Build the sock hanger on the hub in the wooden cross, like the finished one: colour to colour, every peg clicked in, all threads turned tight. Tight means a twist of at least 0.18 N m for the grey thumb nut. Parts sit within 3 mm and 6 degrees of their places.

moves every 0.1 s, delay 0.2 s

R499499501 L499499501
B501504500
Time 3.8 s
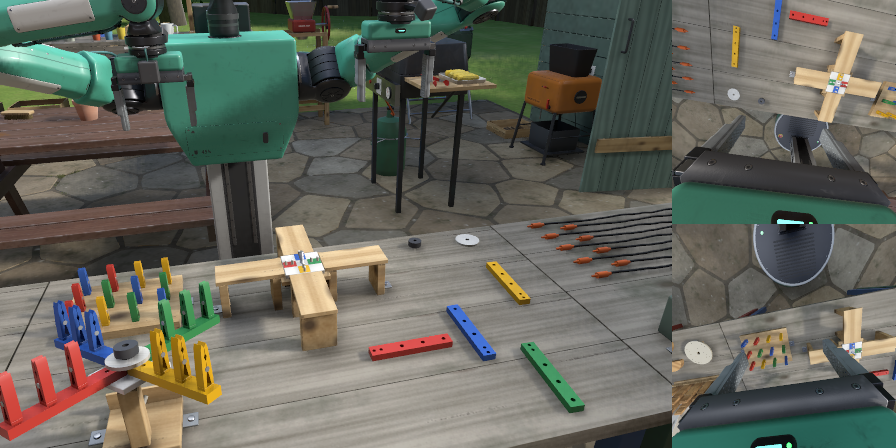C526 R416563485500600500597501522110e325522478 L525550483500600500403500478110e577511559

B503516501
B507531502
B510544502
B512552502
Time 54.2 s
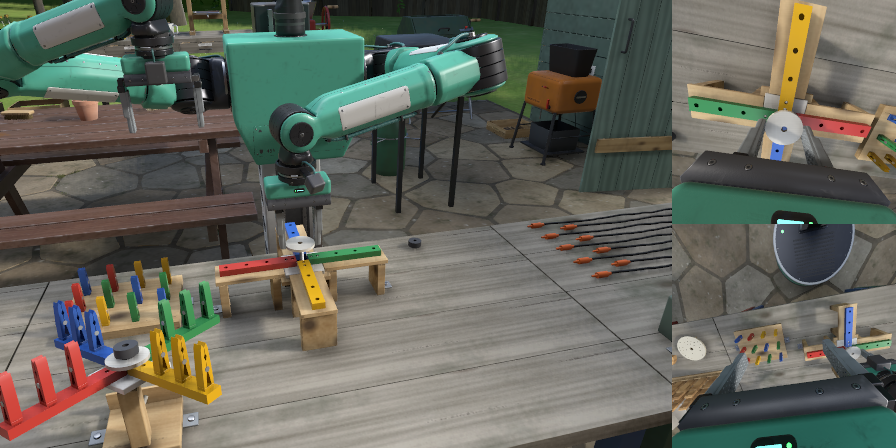C526 R421563481500600500597500524110e335537500 L482611457500600500403500478053e565538496

hold
L502499502
hold
hold
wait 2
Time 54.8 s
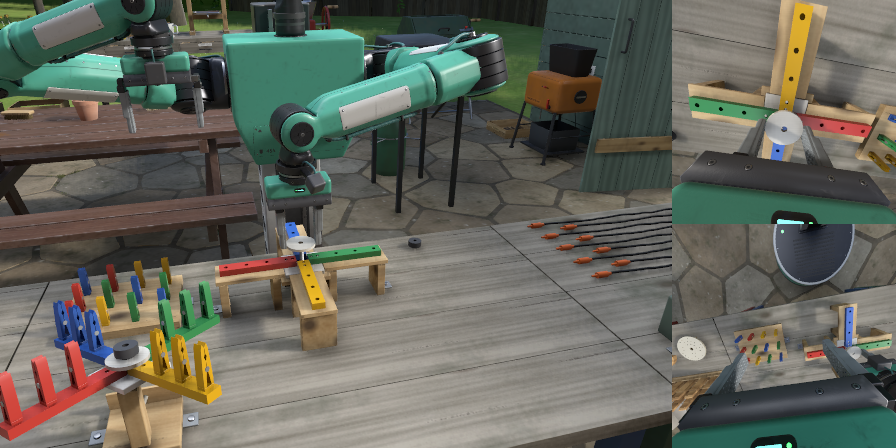C526 R421563481500600500597500524110e335537500 L482611457500600500403500478053e565538496

hold
L501499501
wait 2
L501502501
L501506501
L501508501
L501507501
L500506501
L500505501
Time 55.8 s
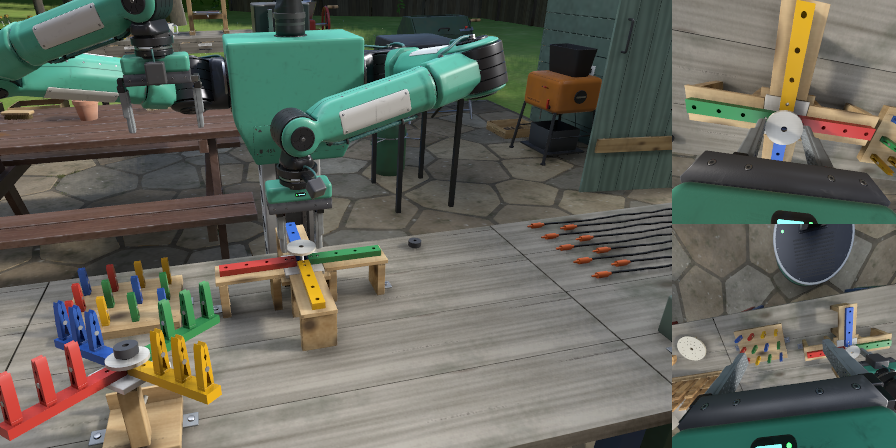C526 R421563481500600500597500524110e335537500 L482613457500600500403500478053e565540496

L501506501
L501507501
L501504502
L501501502
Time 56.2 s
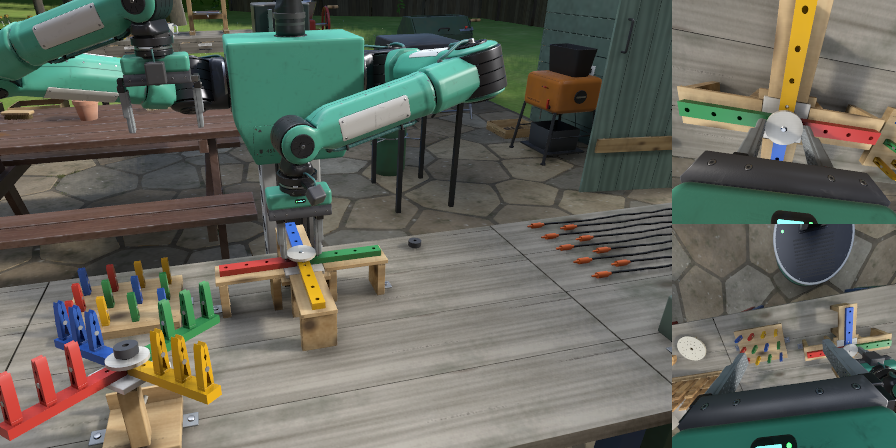C526 R421563481500600500597500524110e335537500 L482617457500600500403500478053e565542495

hold
hold
L501500501500500500515
hold
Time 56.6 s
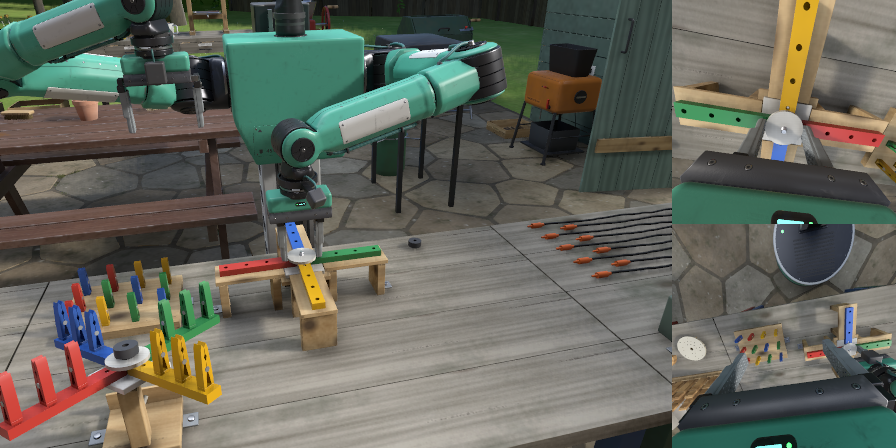C526 R421563481500600500597500524110e335537500 L482617457500600500403500477053e565542495

hold
hold
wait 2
R514506504500498500460 L503489502
R528513506500495501460 L509479503
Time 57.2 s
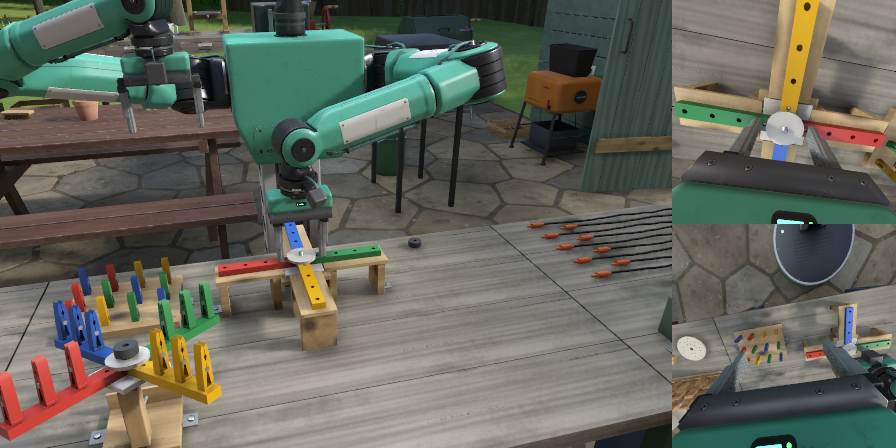C526 R421563481500600500597500524110e335537500 L482617457500600500403500477068e565542495

R540519508500493501460 L525480505500497500500
R546522510500491500464e533492468 L540487508500493500500
R549523511500490500500e537491467 L550490511500491500500
R548523511500491500500 L553491512500489500500
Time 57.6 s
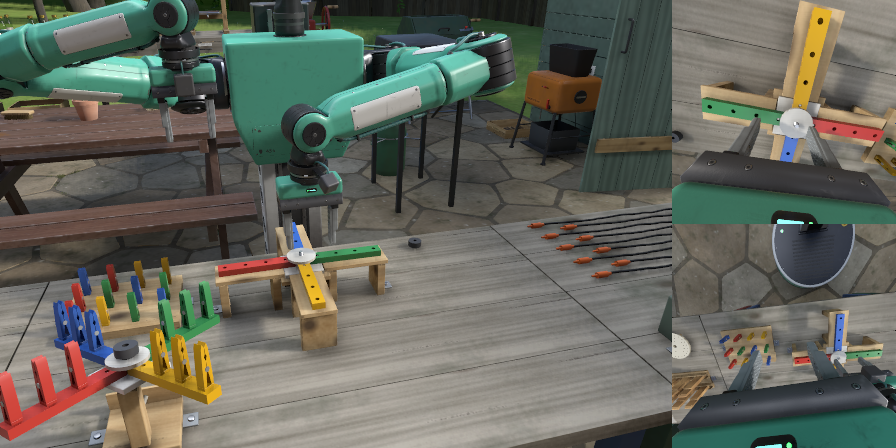C526 R439572485499600500594501535048e346534488 L495610460500600500404500471068e574538500

R548524510500491499500 L553492512501488500500e543493526
R548524510500491499500 L553492512501488500500
R547524510500491499500 L553492512500488500500
R548524510500490499500e552504474 L554492511500488500500
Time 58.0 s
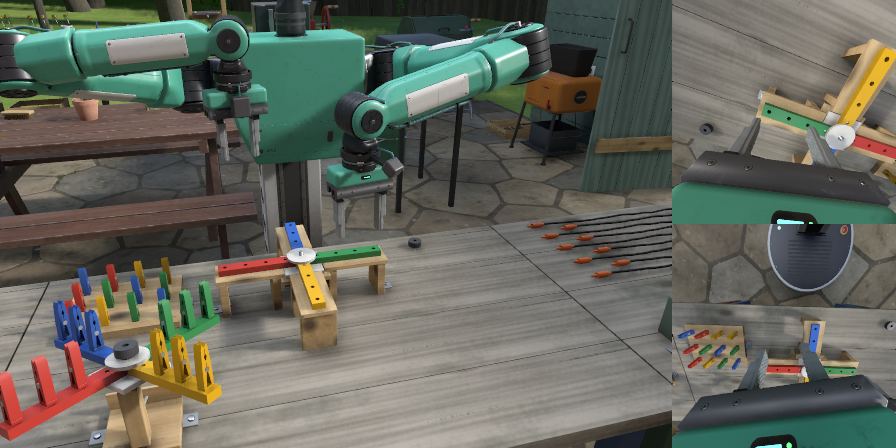C526 R457582488499600500589501546048e366532474 L515607464500600500410500457068e593535512

R548524510499491499500 L553492511500488500500
R548524510499491500500 L553493512500488499500e533499535
R547524510500491500500 L553493512500488499500e530500536
R547523510500490499500 L553492511500488500500e529502538
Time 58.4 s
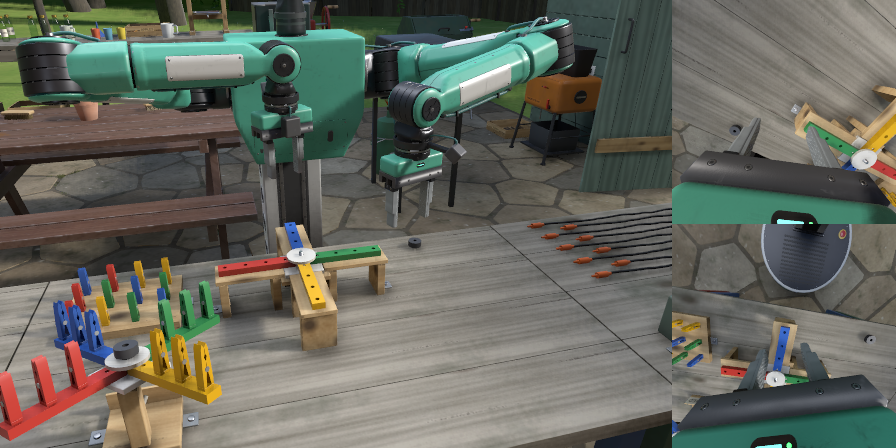C526 R478593493499600500581501558048e391535464 L539604470500600500419500441068e610534528

R547523509500490499500 L552492512501488500500e526504537
R547524509500491499500 L552491512501488499500e523505536
R546524509500491499500 L552492511500489499500e521505537
R546524509499491499500 L552492511500489499500
